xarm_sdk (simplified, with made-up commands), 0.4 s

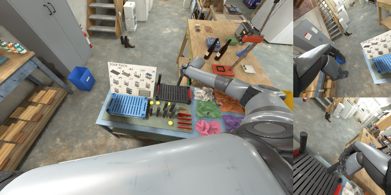R 661 -409 236, -1 0 -100, 98 -20 -1, 15, tips 17 29 123, 25 61 124, 6 61 125, -14 43 57. L 466 387 700, 0 0 -100, -100 0 0, 20, tips 17 -21 123, 26 -71 125, 6 -44 75, -13 -40 67. Base. Head -10 59. Camera 117 -11 855, 51 -9 -86, -17 -99 0
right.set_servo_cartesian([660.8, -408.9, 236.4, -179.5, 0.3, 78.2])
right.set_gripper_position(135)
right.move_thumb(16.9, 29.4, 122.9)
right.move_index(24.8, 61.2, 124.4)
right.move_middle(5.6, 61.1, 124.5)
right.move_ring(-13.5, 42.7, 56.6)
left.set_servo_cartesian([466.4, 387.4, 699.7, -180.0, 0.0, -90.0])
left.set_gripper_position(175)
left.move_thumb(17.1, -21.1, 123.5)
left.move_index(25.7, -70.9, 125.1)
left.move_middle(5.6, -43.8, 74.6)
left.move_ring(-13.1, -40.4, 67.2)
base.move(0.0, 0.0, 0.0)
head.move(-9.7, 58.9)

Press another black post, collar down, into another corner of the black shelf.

right.set_servo_cartesian([654.9, -498.7, 227.4, -179.7, 0.2, 73.7])
right.set_gripper_position(2)
right.move_thumb(20.8, 62.2, 108.5)
right.move_index(23.8, 43.1, 117.3)
right.move_middle(5.6, 43.9, 115.6)
right.move_ring(-13.4, 42.8, 56.5)
left.set_servo_cartesian([466.3, 387.5, 699.6, -180.0, 0.0, -90.0])
left.move_thumb(17.0, -21.3, 123.5)
left.move_index(25.8, -71.1, 125.1)
left.move_middle(5.6, -43.8, 74.5)
left.move_ring(-12.9, -40.2, 66.7)
head.move(-9.5, 58.8)
